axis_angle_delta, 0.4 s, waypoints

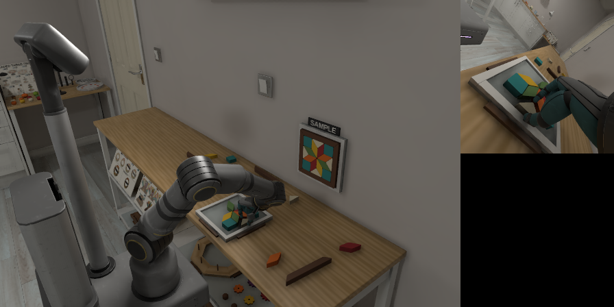R 412 42 33, 0 17 -99, -2 98 17, 17, tips 13 17 104, 13 58 105, 5 37 56. Base. Camera -151 -742 764, 49 75 -44, 82 -57 -5

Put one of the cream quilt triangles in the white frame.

position: -0.1 1.4 0.1; rotation: 1.00 0.01 0.00 6.1; gripper: 2.2; thumb: 0.1 -0.4 0.0; index: 0.0 0.1 0.0; middle: 0.0 0.0 0.0
